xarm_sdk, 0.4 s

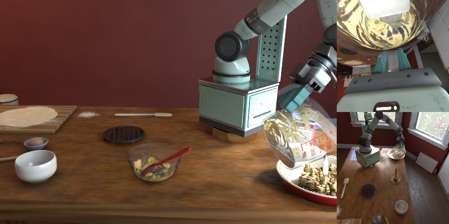R 267 378 1041, 57 -29 -77, 47 88 1, 29. Camera 1091 842 1324, -62 -72 -32, -76 65 0
arm.set_servo_cartesian([266.8, 378.3, 1040.8, 179.4, 39.6, 151.7])
arm.set_gripper_position(264)

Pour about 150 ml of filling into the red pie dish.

arm.set_servo_cartesian([265.6, 378.0, 1045.2, 179.4, 39.1, 151.7])
arm.set_gripper_position(0)
